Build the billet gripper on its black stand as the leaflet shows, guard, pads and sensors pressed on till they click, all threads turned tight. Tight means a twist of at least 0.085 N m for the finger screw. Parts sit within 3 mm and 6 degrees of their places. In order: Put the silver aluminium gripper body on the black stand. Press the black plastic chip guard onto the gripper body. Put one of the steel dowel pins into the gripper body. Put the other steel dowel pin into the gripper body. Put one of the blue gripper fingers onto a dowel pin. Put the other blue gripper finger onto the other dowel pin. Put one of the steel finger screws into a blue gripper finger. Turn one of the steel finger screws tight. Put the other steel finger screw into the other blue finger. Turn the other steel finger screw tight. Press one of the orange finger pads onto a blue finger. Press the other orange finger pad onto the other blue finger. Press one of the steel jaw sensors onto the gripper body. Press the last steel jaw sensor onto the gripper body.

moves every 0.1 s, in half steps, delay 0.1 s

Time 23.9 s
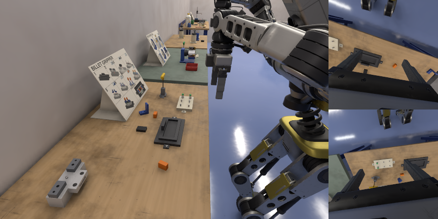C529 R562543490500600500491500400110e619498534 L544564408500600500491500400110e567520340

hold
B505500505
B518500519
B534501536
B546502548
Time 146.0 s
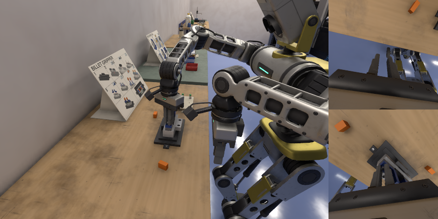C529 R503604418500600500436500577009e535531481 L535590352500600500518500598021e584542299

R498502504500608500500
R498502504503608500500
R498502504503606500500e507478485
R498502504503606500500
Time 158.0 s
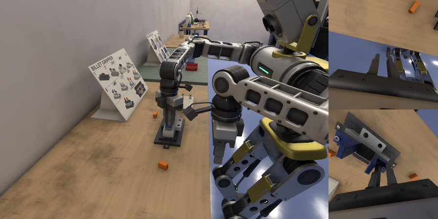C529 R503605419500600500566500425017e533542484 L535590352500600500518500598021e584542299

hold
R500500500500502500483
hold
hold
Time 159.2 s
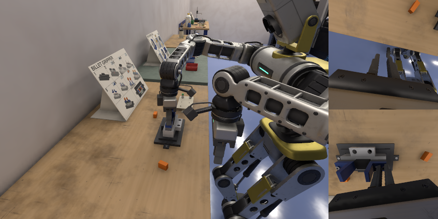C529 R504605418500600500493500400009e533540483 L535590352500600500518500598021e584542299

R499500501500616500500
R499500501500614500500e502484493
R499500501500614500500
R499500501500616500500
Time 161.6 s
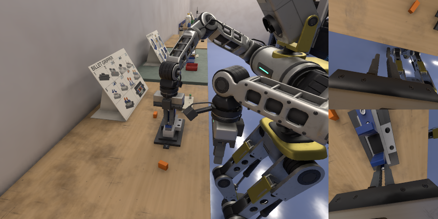C529 R503605418500600500595500468009e541518471 L535590352500600500518500598021e584542299

hold
R500500500500500500510
R500500500500500500508
hold
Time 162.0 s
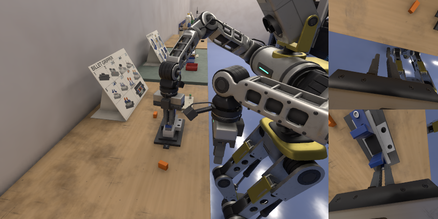C529 R503605418500600500593500463009e541518471 L535590352500600500518500598021e584542299

R500500500
R500500500500492500500
R500500500500456500500
R500500500500418500500
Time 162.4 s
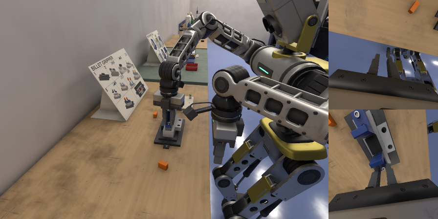C529 R503605419500600500594500465017e541518471 L535590352500600500518500598021e584542299

R500500500500398500500
R500500500500396500500
R500500500500394500500
R500500500500394500500
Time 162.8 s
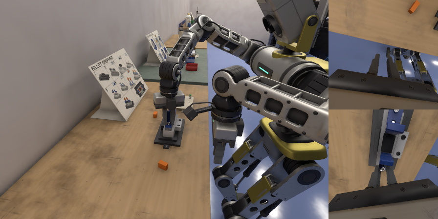C529 R503605419500600500595500532017e539522475 L535590352500600500518500598021e584542299

R500500500500394500500
R500500500500394500500
R500500500500396500500
R500502500500396500500
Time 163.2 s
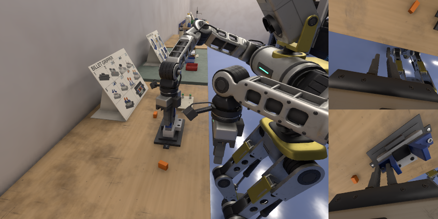C529 R503604419500600500545500590017e537526478 L535590352500600500518500598021e584542299

R500500500500394500500
R500500500500394500500
R500500500500394500500
R500500500500394500500
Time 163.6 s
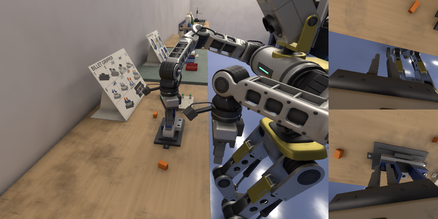C529 R503605419500600500469500595017e535531480 L535590352500600500518500598021e584542299

R500500500500394500500e497512506
R500500500500394500500
R500500500500394500500
R500500500500396500500
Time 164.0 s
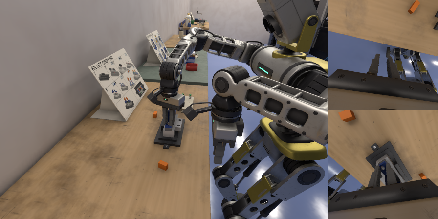C529 R503605419500600500411500545017e535534482 L535590352500600500518500598021e584542299

R500500500500396500500
R500500500500394500500
R500500500501394499500e499510501
R500500500501394499500
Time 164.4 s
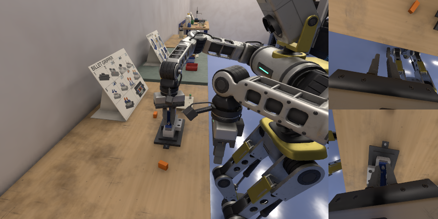C529 R503605419500600500405500470017e534537483 L535590352500600500518500598021e584542299

R499500499500394500500
R500500500499394499500
R500500500500394500500e499506501
R500500500500394500500
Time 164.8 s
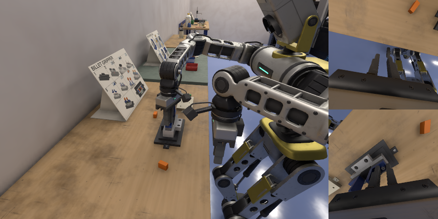C529 R503604418500600500454500411017e533539483 L535590352500600500518500598021e584542299

R500500500500394500500
R500500500500396500500
R500500500500396500500
R500500500500402500500
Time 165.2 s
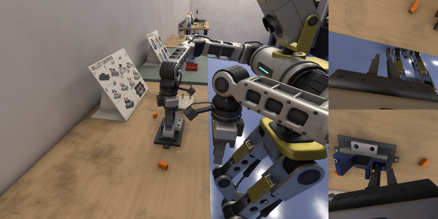C529 R503604419500600500530500404017e533541484 L535590352500600500518500598021e584542299

R500500500500436500500
hold
hold
R500500500500500500483
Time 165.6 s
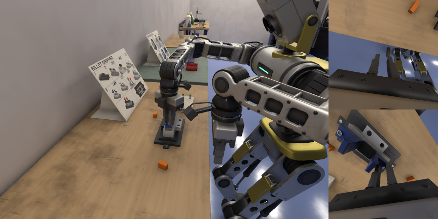C529 R503604419500600500570500429017e533542484 L535590352500600500518500598021e584542299

hold
hold
hold
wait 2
R499500501500508500500
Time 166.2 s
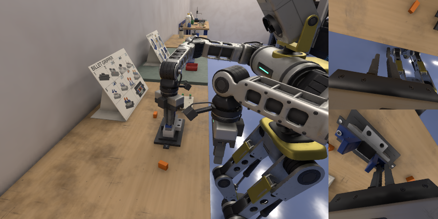C529 R503604418500600500570500429009e533542484 L535590352500600500518500598021e584542299

R499500501500548500500
R499500501500588500500e502484496
R499500501500608500500
R499500501500614500500
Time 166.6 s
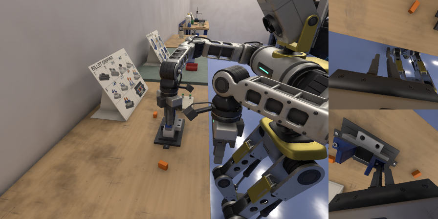C529 R503604418500600500544500410008e533541484 L535590352500600500518500598021e584542299

R499500501500616500500
R499500501500614500500
R499500501500614500500
R499500501500614500500
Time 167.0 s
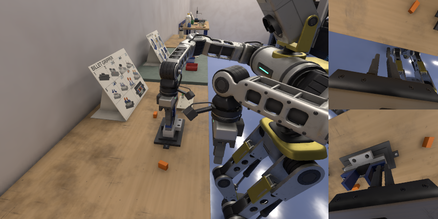C529 R503604418500600500462500407008e533539483 L535590352500600500518500598021e584542299

R499500501501614499500
R499500501501614499500
R499500501501614501500e504478493
R499500501501614501500
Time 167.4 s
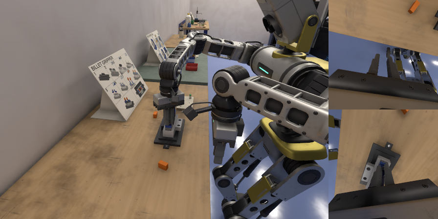C529 R503605418501600500406501466008e534537483 L535590352500600500518500598021e584542299

R499500501501614501500
R500500503501612501500
R500500503500612500500
R500500503500614500500
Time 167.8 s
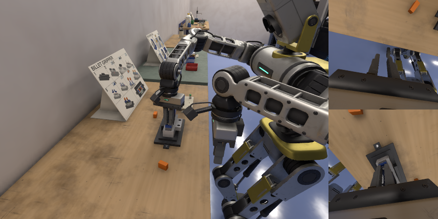C529 R503605418500600500412500547008e535534482 L535590352500600500518500598021e584542299

R500500503503614500500
R500500503503614500500
R500500503500614500500e506476486
R500500503500614500500
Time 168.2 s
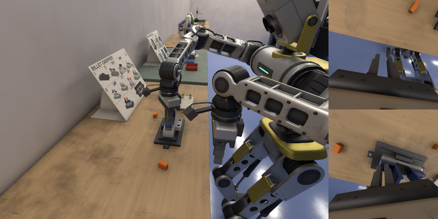C529 R503605418500600500477500597008e535531480 L535590352500600500518500598021e584542299

R501500501503612500500
R500500500503612500500
R500500500500614500500
R500500500500614500500
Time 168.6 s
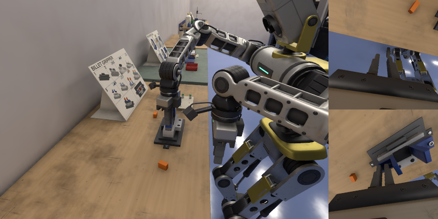C529 R503605418500600500556500583008e537526478 L535590352500600500518500598021e584542299

R500500500500612500500
R500500500500612500500
R500500500500614500500
R500500500500606500500
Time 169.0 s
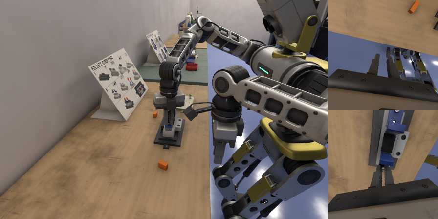C529 R503605418500600500599500514008e539522475 L535590352500600500518500598021e584542299

R499500501500566500500
R499500501501524499500
hold
hold
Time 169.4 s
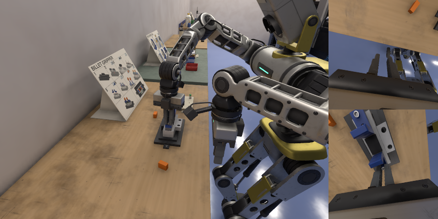C529 R503605418500600500593500464008e540519473 L535590352500600500518500598021e584542299

R499500501500500500510
R499500501500500500508
hold
hold
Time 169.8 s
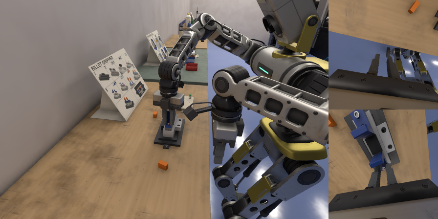C529 R503605419500600500593500463016e540519473 L535590352500600500518500598021e584542299

R501500499500492500500
R501500499500456500500
R500500500500418500500
R500502500500398500500
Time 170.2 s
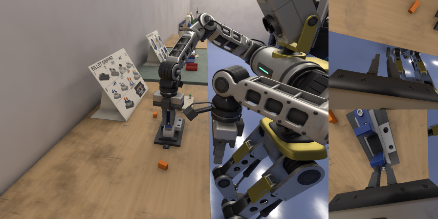C529 R503605419500600500597500476016e540520473 L535590352500600500518500598021e584542299

R500502500500394500500
R500500500500394500500
R500498500500394500500
R501500499500394500500
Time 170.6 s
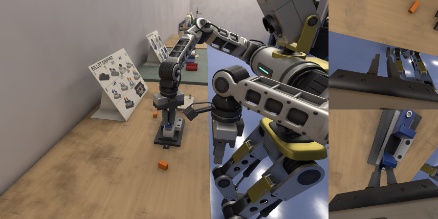C529 R503605419500600501587500550016e538524477 L535590352500600500518500598021e584542299

R500500500500394500500e496512510
R500500500500394500500
R500500500500394500500
R500502500500394500500
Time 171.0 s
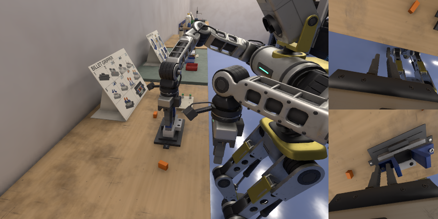C529 R503604418500600501526500597016e536528479 L535590352500600500518500598021e584542299

R500500500499394499500
R500500500499394499500
R500500500500394500500
R500500500500394500500
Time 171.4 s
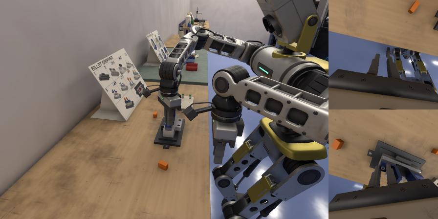C529 R503605419500600500450500587016e535532481 L535590352500600500518500598021e584542299

R500500500500394500500
R499500501500394500500e498508504
R500500500500394500500
R500500500500394500500
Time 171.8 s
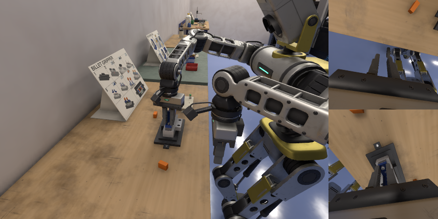C529 R503605419500600500403500526016e534535482 L535590352500600500518500598021e584542299

R500500500500394500500
R500500500500394500500
R500500500500394500500
R500500500500394500500
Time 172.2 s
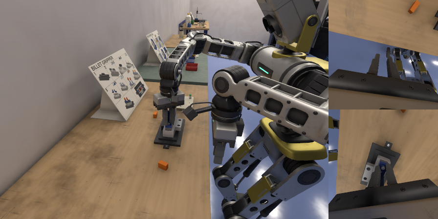C529 R503605419500600500413500450016e534538483 L535590352500600500518500598021e584542299

R500500500500394500500
R500500500501394499500e500504500
R500500500501394499500
R500500500500394500500
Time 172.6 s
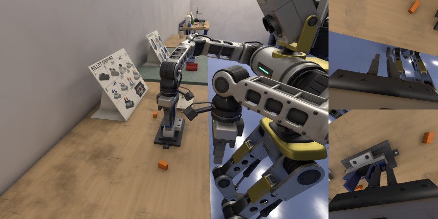C529 R503605419500600500474500403016e533540483 L535590352500600500518500598021e584542299

R500500500499394499500
R500500500500394500500
R500500500500402500500
R500500500500438500500
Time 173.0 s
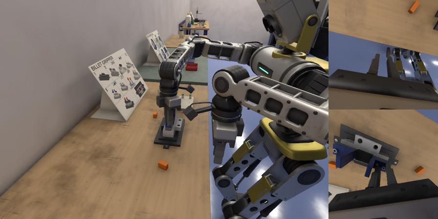C529 R503605419500600500550500413016e533542484 L535590352500600500518500598021e584542299

hold
hold
R500500500500500500484
hold
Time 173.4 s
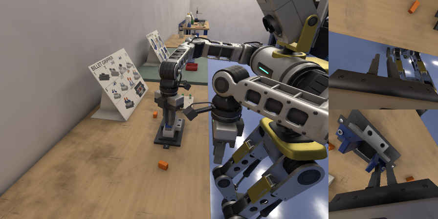C529 R503605419500600500571500430016e533543484 L535590352500600500518500598021e584542299

hold
hold
R499500501500508500500
R499500501500546500500
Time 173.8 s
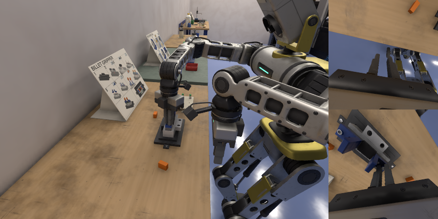C529 R503605418500600500572500430009e533543484 L535590352500600500518500598021e584542299

R499500501500590500500
R499500501500610500500e502484496
R499500501500614500500
R499500501500614500500
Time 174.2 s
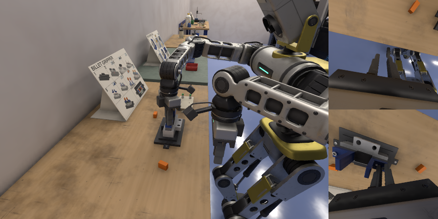C529 R504605418500600500526500403009e533541484 L535590352500600500518500598021e584542299

R499500501500616500500
R499500501500616500500
R499500501500614500500
R499500501501614501500
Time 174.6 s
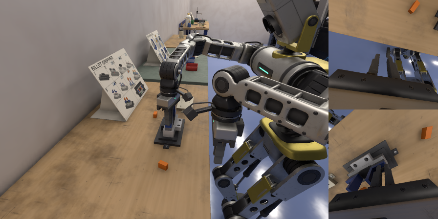C529 R504605418500600500445500416009e533539483 L535590352500600500518500598021e584542299

R499500501503614500500
R499500501500614500500e503482494
R500500503500614500500
R500500503500614500500
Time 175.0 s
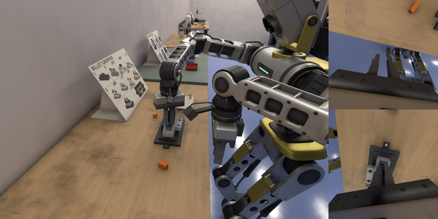C529 R503605418500600500401500485009e534537482 L535590352500600500518500598021e584542299

R500500503501612501500
R500500503503612500500
R500500503501614499500
R500500503500614500500e506478492
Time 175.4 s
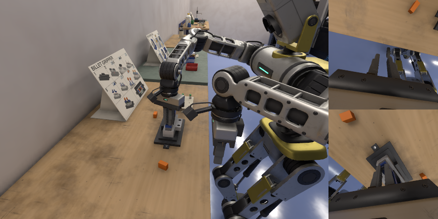C529 R503605418500600500422500563009e534534482 L535590352500600500518500598021e584542299

R500500503500614500500
R500500503503614500500
R501500501503614500500
R501500501500612500500
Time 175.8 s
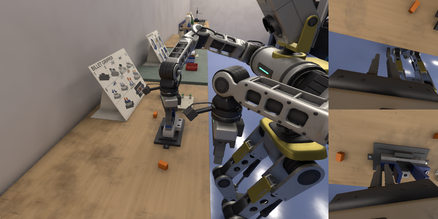C529 R503605418500600500495500600009e536530480 L535590352500600500518500598021e584542299

R501500501500612500500
R501500501501614499500
R500500500501614499500
R500500500501612499500e512474480
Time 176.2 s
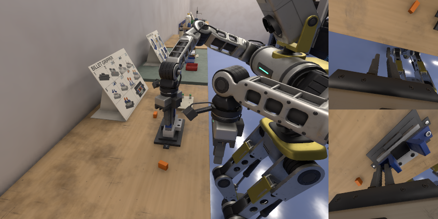C529 R503605418500600500571500570009e537526478 L535590352500600500518500598021e584542299

R500500500501612501500
R500500500501614501500
R500500500500606500500
R500500500500566500500
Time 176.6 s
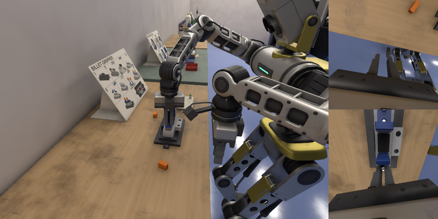C529 R503605418500600500600500494009e539521474 L535590352500600500518500598021e584542299

R500500500500524500500
R500500500500504500500
hold
R499500501500500500510
